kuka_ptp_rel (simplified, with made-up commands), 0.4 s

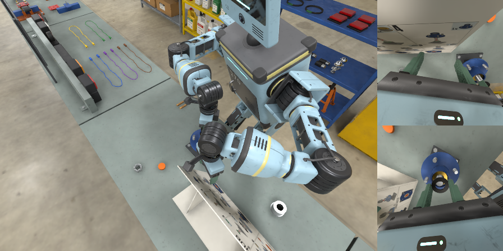R joints 117 -13 -81 81 92 -98 130, 378 157 174, 0 0 -100, -58 -82 0, 40. L joints 132 62 -98 107 -79 97 -137, 465 344 198, 0 1 -100, -2 -100 -1, 76. Torso joints 437. Base. Camera 653 604 882, -24 -55 -80, -92 40 0

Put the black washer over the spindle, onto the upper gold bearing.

R: PTP_REL {A1 -1.80, A2 -0.10, A3 -1.55, A4 0.41, A5 -1.54, A6 1.39, A7 0.23}
R: GRIP(30.2)
